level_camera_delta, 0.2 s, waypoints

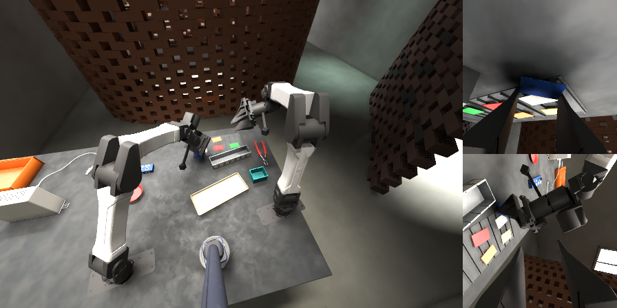R 16 435 517, -94 34 -6, -32 -92 -20, 47. L -171 622 521, 22 86 46, -87 -4 49, 52. Camera 641, 0 77 64, 100 0 0

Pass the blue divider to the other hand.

R500500500500500500499 L500500499500500500499
